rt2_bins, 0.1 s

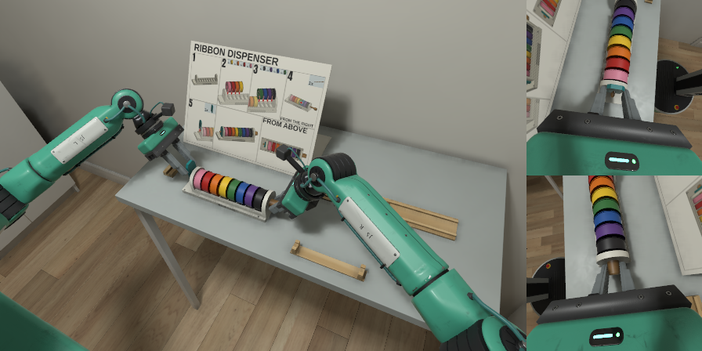R 597 -8 42, 1 61 -79, 100 0 1, 21. L 596 252 76, 0 -60 -80, -100 0 0, 29. Base. Camera 150 -261 695, 58 37 -73, 45 -89 -9

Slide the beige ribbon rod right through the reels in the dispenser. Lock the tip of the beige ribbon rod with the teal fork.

0 128 128 128 128 128 128 231 128 128 126 128 128 128 208 128 128 128
